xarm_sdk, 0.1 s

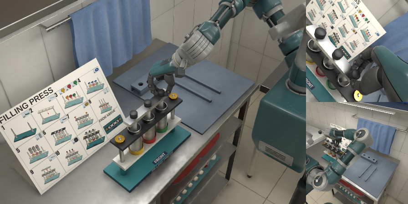R 435 128 260, 1 1 -100, 95 33 1, 17, tips 12 28 124, 24 60 124, 6 60 124, -10 43 56, -22 41 51. Base. Camera -121 808 1036, 48 -55 -68, -76 -65 -1
arm.set_servo_cartesian([434.7, 127.6, 260.3, 179.4, -0.3, 109.0])
arm.set_gripper_position(147)
arm.move_thumb(12.4, 28.4, 123.9)
arm.move_index(23.8, 60.0, 124.4)
arm.move_middle(6.0, 60.0, 123.8)
arm.move_ring(-9.8, 42.8, 55.8)
arm.move_little(-21.7, 41.4, 50.7)
base.move(0.0, 0.0, 0.0)

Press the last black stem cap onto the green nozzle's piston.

arm.set_servo_cartesian([434.4, 127.0, 261.3, 179.7, -0.1, 109.1])
arm.set_gripper_position(160)
arm.move_thumb(12.8, 28.4, 124.0)
arm.move_index(23.9, 60.8, 124.5)
arm.move_middle(6.4, 60.7, 123.8)
arm.move_ring(-10.0, 42.7, 55.7)
arm.move_little(-21.3, 41.2, 50.9)
base.move(-0.1, 0.0, 0.0)
